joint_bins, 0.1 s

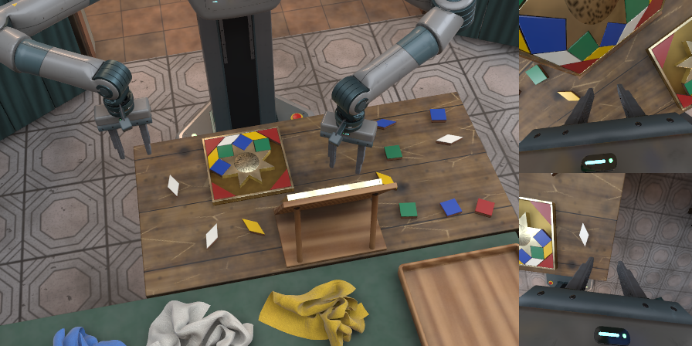R joints 94 64 -96 124 -90 87 -120, 488 -340 120, 0 0 -100, 0 -100 0, 57. L joints 91 37 -101 103 -92 79 -143, 604 185 60, 1 0 -100, -49 -87 0, 57. Torso joints 669. Base. Camera 1609 -151 1471, -59 7 -81, 18 98 -5

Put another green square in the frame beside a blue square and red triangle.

128 128 128 128 128 128 128 113 127 131 129 118 129 128 123 113 128 128 128 128
